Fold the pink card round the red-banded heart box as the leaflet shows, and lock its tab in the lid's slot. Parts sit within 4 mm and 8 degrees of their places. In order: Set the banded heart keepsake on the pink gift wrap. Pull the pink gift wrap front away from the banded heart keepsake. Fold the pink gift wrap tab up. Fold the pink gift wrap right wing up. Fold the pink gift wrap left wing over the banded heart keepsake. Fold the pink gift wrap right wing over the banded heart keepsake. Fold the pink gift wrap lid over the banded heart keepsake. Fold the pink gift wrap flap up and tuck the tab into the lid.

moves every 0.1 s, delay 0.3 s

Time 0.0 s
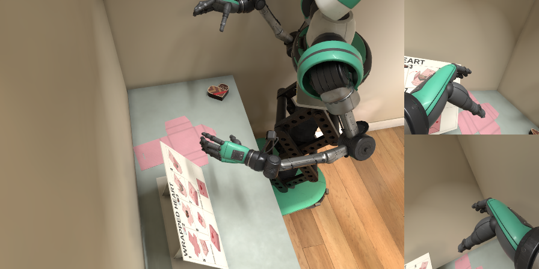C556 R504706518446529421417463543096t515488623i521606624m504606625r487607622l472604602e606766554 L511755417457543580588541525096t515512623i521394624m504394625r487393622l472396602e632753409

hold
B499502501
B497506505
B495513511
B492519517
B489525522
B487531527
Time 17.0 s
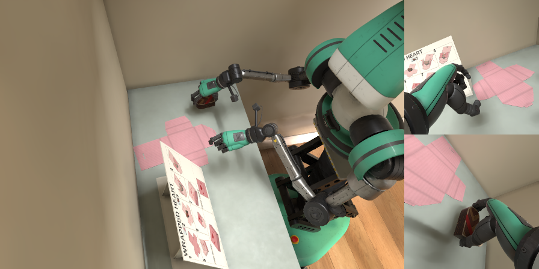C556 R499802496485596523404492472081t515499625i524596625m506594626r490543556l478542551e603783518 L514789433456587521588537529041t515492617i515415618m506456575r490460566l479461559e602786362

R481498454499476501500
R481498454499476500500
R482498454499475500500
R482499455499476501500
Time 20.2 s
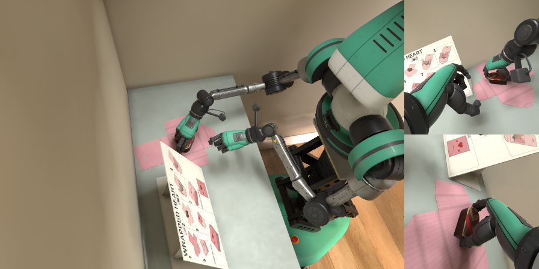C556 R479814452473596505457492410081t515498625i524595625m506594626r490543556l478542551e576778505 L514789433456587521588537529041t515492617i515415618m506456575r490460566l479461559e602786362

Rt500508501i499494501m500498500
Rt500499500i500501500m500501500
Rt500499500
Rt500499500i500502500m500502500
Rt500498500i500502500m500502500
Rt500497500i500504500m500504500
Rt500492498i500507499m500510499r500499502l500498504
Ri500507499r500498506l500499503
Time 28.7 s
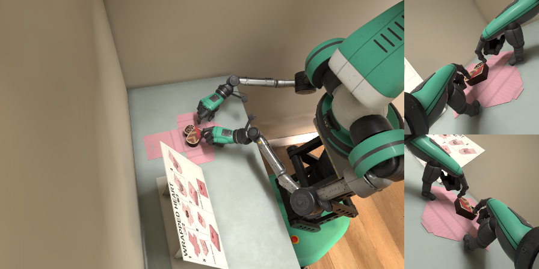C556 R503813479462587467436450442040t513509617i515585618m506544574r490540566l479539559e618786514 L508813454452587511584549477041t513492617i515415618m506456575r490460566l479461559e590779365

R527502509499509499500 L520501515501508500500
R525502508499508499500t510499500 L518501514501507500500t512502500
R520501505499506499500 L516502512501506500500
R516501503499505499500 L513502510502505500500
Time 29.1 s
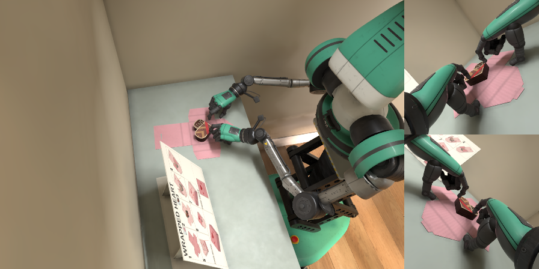C556 R515813484459587472429450450041t514509616i515585618m506544574r490540566l479539559e633784512 L516813458454587517581549467042t514492617i515415618m506456575r490460566l479461559e590779362

R510502501 L508502508
R504502500499502500500
Rt505497500 Lt506503500
Rt501496501 L501502501t505503501
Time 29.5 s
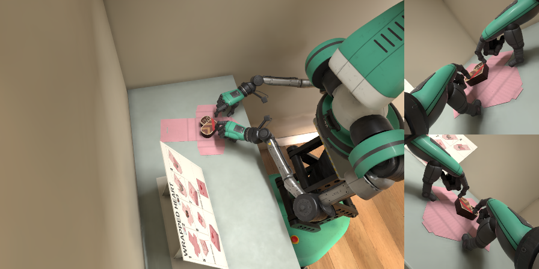C556 R521812486457587475426451455039t521510616i515585618m506544574r490540566l479539559e642782510 L521813461455587521578550462040t521491616i515415618m506456575r490460566l479461559e591780361

Rt500496501 Lt504504501
Rt498496501 Lt501504501
R501499502499500498500t497496500 L500500499t499504500
R501494505497501496500t499495500 L501496495501499499500t497505500
R502491505494504491500t498496500 L506492496504496495500t496505500
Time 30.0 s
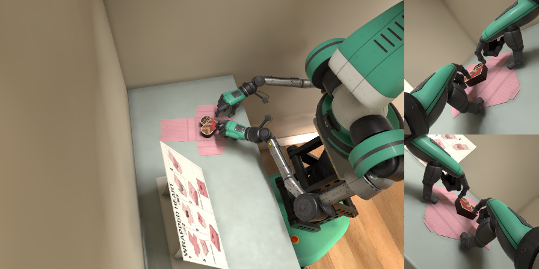C556 R521812486457587475426450455039t522510616i515585618m506544574r490540566l479539559e642782509 L521813462455587521578550462039t524490617i515415618m506456575r490460566l479461559e591780361

R504490502491508486500t496500500 L513489500509492490500t492502500
R505490500490510483500e496503497 L518489505511489487500t494498500
R506492499489510482500t496502501 L520490507512489486500t495498500e509508511
R505495498488511483500t498501500 L519495511513489486500t498498500e510508514
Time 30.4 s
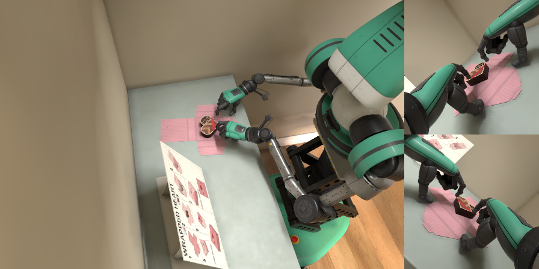C556 R522810488464589471420455461043t519506617i515585618m506544574r490540566l479539559e641782511 L523811461458588523582547467044t521494617i515415618m506456575r490460566l479461559e593781361

R504498496487511483500 L516501513513489487500
R504504492486511485500 L514506517512489489500
R504510489485512486500 L511510517511490492500
R503515488487511489500 L508512516509492494500
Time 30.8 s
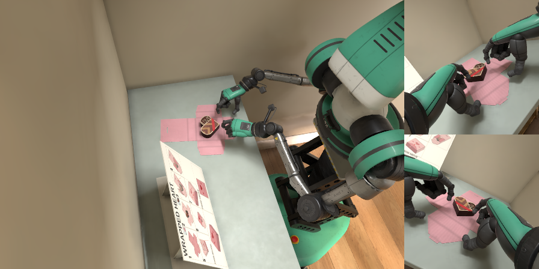C556 R525808487481590460406471481041t515508617i515585618m506544574r490540566l479539559e639784509 L531808464472590533594533489042t515492617i515415618m506456575r490460566l479461559e598785366

R502516490490508492500e502503491 L506513513507494495500
R501515493494505496500e503499501 L504513508505496497500
R501514497e503496507 L502512504
R500509499 L501509501
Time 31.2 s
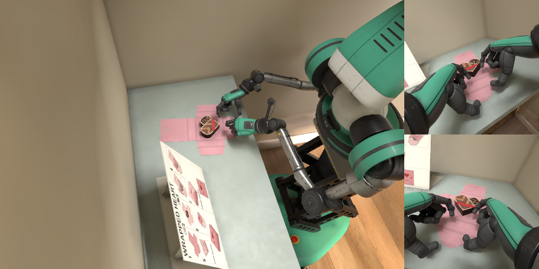C556 R527812482489583446401487501041t515508617i515585618m506544574r490540566l479539559e639786503 L536812471477587543597523505041t515492617i515415618m506456575r490460566l479461559e603788373

hold
hold
R500503500
Lt499502501
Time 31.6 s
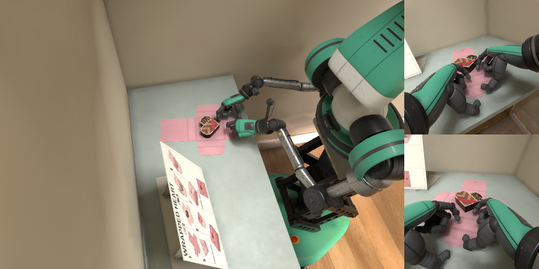C556 R527816481489581443401489504041t516509616i515585618m506544574r490540566l479539559e640785505 L537816473478586546597521508040t515491616i515415618m506456575r490460566l479461559e605788374

R500506500t498499501 L495502500
R500509500 L491501500
R500510500 L488501500t499502501e491496500
R500510499t496499502 L488502499e488495498
Rt494498502 L490502499t498500500e488494497
